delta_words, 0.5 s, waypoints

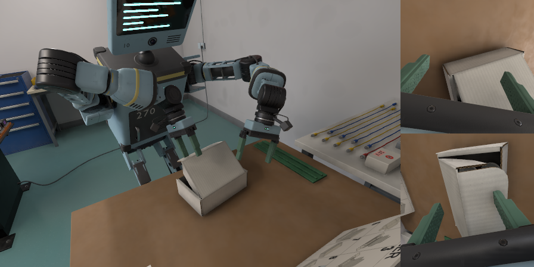R -66 402 630, 30 90 -33, -61 44 66, 76. L 146 416 595, -29 92 -28, -90 -36 -25, 108. Base. Camera 575, -4 46 89, 100 9 0

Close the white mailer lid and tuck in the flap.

R right 0 tipaway 0 open 1 L left 42 down 50 near 28 tipaway 14 ccw 24 tipright 3 B500500500
